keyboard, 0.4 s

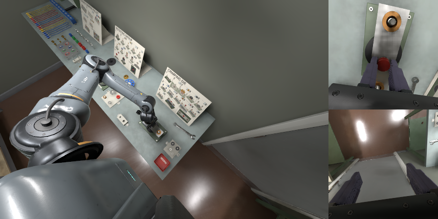R 495 320 -273, 0 100 0, -71 0 71, 94. L -96 807 193, 0 100 0, 71 0 70, 27. Base. Head 45 69. Camera 931, 0 93 36, 100 0 0

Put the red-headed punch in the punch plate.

L> f13 z15
